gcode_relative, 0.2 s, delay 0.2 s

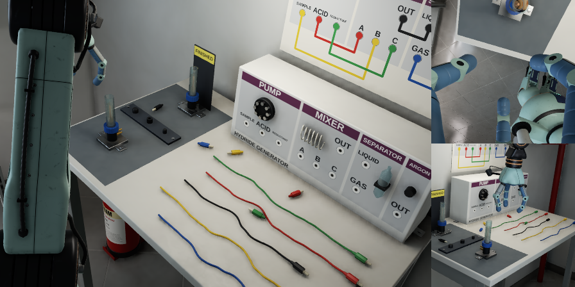R 193 482 1091, 1 1 -100, 0 -100 -1, 70, tips 0 -43 147, 38 22 146, -37 22 146. Base. Camera -63 -459 1641, 47 64 -61, 84 -53 8

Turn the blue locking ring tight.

G91 G1 X-0.5 Y-0.1 Z0.3 A0.0 B0.0 C0.0 S70.1
